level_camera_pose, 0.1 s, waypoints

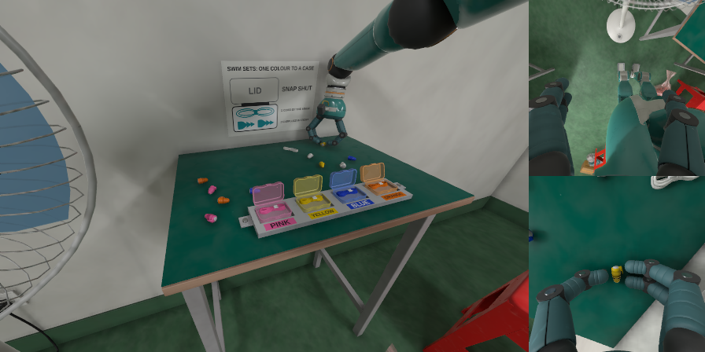R 201 240 612, -9 99 -10, -78 -1 63, 20, tips 0 -19 129, 12 18 131, -12 18 131. L -227 -70 -103, 0 100 0, 70 0 71, 126, tips 0 75 145, 12 -74 147, -12 -74 147. Base. Head -45 31. Camera 247, 0 51 86, 100 0 0
R550560403491599490422499563020t500500500i500500500m500500500 L443482224500600500570500571126t500500500i500500500m500500500 B500500500 E500500

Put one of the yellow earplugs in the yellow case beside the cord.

R551562402491599491421499562020 L443482224500600500571500571126 E502500
